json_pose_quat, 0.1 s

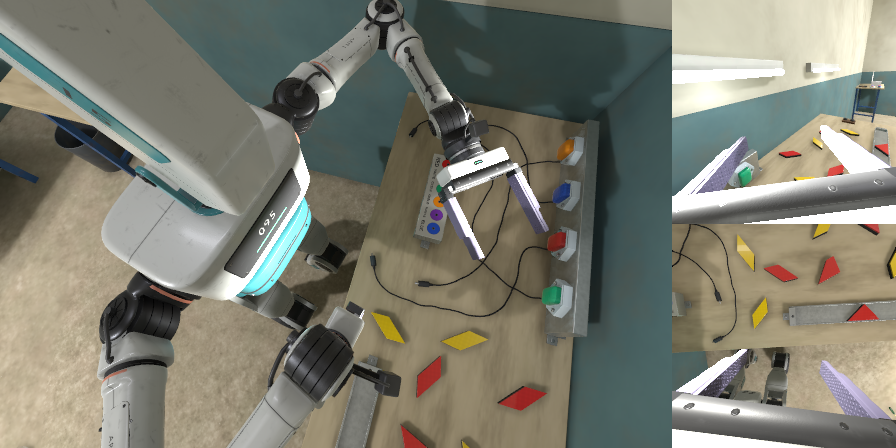R 351 -127 238, 0 0 -100, 0 -100 0, 128. L 535 199 294, 76 -63 -17, -62 -78 10, 128. Base. Camera 380 -81 861, -24 26 -94, 87 49 -8
{"right": {"position": [0.351, -0.127, 0.238], "rotation": [0.001, -1.000, 0.000, 0.000], "gripper": 0.128}, "left": {"position": [0.535, 0.199, 0.294], "rotation": [0.249, 0.730, -0.223, 0.596], "gripper": 0.128}, "base": [0.000, 0.000, 0.000]}

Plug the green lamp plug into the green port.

{"left": {"position": [0.530, 0.211, 0.247], "rotation": [0.266, 0.824, -0.134, 0.482]}}
